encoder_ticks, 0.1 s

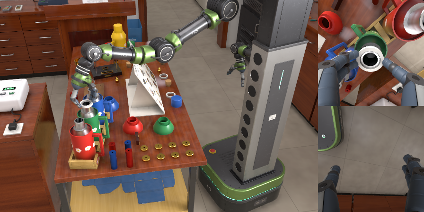R joints -8 -6 94 0 -115 0, 392 -174 639, 21 3 -98, 97 14 21, 126, tips 0 -75 146, 12 74 147, -12 74 147. L joints 95 61 47 -9 -71 -165, 5 966 994, 2 -2 -100, -34 94 -3, 47, tips 0 31 144, 12 -32 146, -12 -33 146. Torso joints 558. Base. Camera -1233 1152 1795, 75 -33 -57, -41 -91 -1
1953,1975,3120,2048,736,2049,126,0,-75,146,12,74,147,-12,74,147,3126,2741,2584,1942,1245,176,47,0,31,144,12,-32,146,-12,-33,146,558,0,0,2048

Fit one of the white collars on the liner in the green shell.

1953,1975,3120,2048,736,2049,126,0,-75,146,12,74,147,-12,74,147,3126,2728,2562,1939,1279,182,32,0,1,134,12,-4,137,-12,-4,137,558,0,0,2048
